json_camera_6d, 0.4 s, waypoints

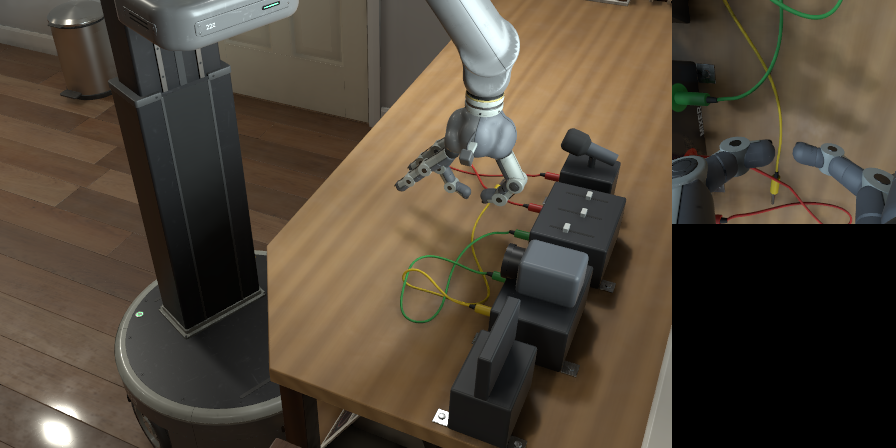R 240 -46 1339, 4 79 62, -90 -25 37, 17, tips 0 -21 158, 30 124 157, 0 19 160, -30 124 157. Base. Camera 856, -4 -79 -61
{"arm": {"position": [0.240, -0.046, 1.339], "rotation": [-0.441, 0.567, -0.696, -0.897, -0.246, 0.368], "gripper": 0.017, "thumb": [0.000, -0.021, 0.158], "index": [0.030, 0.124, 0.157], "middle": [0.000, 0.019, 0.160], "ring": [-0.030, 0.124, 0.157]}, "base": [0.000, 0.000, 0.000]}

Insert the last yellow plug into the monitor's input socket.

{"arm": {"position": [0.244, -0.004, 1.369], "rotation": [-0.441, 0.564, -0.698, -0.897, -0.239, 0.372], "gripper": 0.017, "thumb": [0.000, -0.021, 0.158], "index": [0.030, 0.124, 0.157], "middle": [0.000, 0.019, 0.160], "ring": [-0.030, 0.124, 0.157]}, "base": [0.000, 0.000, 0.000]}
